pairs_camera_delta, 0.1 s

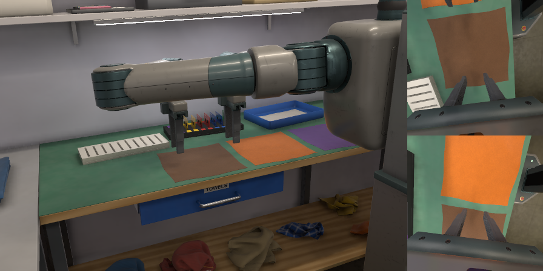R 102 5 1343, 5 94 34, 36 30 -88, 50. L -87 37 1278, 4 94 34, 35 31 -88, 51. Base. Camera 534, -4 -94 -34

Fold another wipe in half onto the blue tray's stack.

R: position x=-22 y=+9 z=-10 rotation rx=-0.2 ry=-0.1 rz=+0.4 | L: position x=-23 y=+8 z=-10 rotation rx=+0.0 ry=-0.2 rz=+0.2 | base forward=+0 left=+0 turn_left=+0.0
